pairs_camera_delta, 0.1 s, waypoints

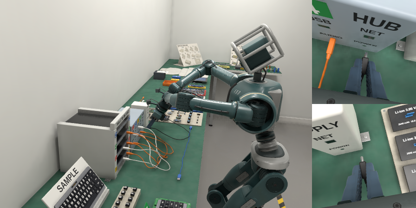R 7 69 1862, -52 77 37, 20 -31 93, 10. L -40 130 1715, -52 78 35, 19 -30 93, 10. Base. Camera 1544, 4 -95 -31

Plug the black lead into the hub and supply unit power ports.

R: position x=-1 y=+0 z=+0 grip=-10 | L: position x=-1 y=+4 z=+1 rotation rx=+0.1 ry=+0.0 rz=+0.0 grip=-9 | base forward=+0 left=-1 turn_left=+0.0
